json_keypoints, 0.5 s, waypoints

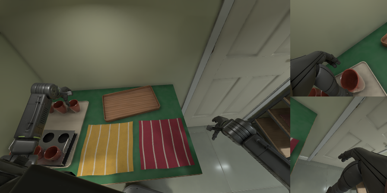R 480 -239 107, 0 0 -100, 99 -14 0, 81, tips 13 -11 103, 20 89 104, 5 90 105, -9 33 56, -18 33 50. L 462 552 118, 0 0 -100, -87 -49 0, 69, tips 12 2 105, 20 -80 106, 5 -80 105, -8 -34 55, -18 -33 50. Base. Head 14 50. Camera 128 20 683, 62 16 -76, 25 -97 0
{"right": {"points": [480.2, -238.6, 227.4, 430.2, -231.5, 107.5, 529.8, -245.9, 107.3], "thumb": [12.7, -10.6, 103.2], "index": [19.7, 89.0, 104.3], "middle": [5.4, 89.7, 105.3], "ring": [-8.6, 33.2, 55.7], "little": [-17.6, 32.6, 50.4]}, "left": {"points": [462.2, 551.4, 237.8, 423.2, 529.9, 117.8, 500.8, 573.7, 117.8], "thumb": [12.5, 1.7, 104.6], "index": [20.2, -80.2, 105.6], "middle": [5.4, -79.9, 105.4], "ring": [-8.3, -33.6, 55.3], "little": [-18.0, -33.2, 50.0]}, "base": [0.0, 0.0, 0.000], "head": [0.251, 0.869]}

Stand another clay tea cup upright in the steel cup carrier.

{"right": {"points": [480.4, -238.8, 227.3, 430.3, -231.5, 107.4, 529.9, -245.8, 107.2], "thumb": [12.5, -10.3, 103.3], "index": [19.8, 89.0, 104.3], "middle": [5.5, 89.7, 105.3], "ring": [-8.7, 33.3, 55.6], "little": [-17.3, 32.6, 50.3]}, "left": {"points": [462.7, 550.8, 189.2, 424.0, 529.3, 69.2, 501.5, 573.0, 69.3], "thumb": [12.5, 1.6, 104.6], "index": [20.2, -80.3, 105.5], "middle": [5.4, -79.8, 105.3], "little": [-17.9, -33.2, 50.2]}, "base": [0.1, 0.0, 0.000]}
